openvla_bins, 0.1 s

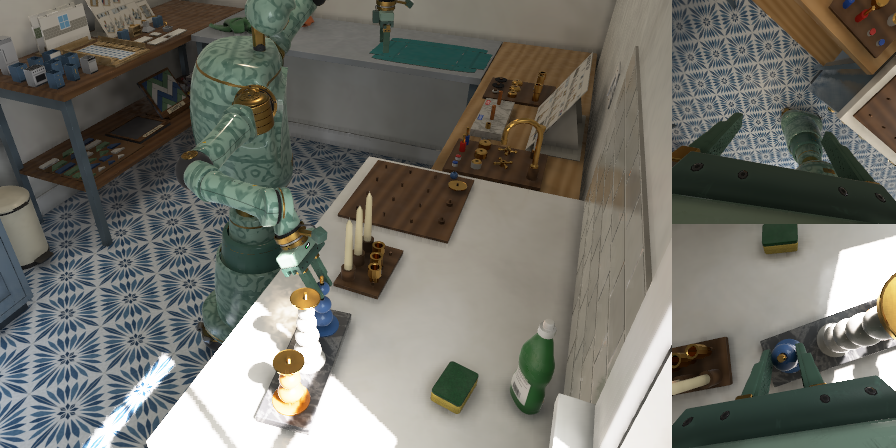R -31 138 1191, 45 83 34, -40 52 -75, 32. L 173 -647 1978, 1 81 59, 3 58 -81, 110. Base. Camera 945, 1 -81 -59

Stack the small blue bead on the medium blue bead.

128 131 130 128 128 128 108 128 128 128 128 128 128 255 128 128 128
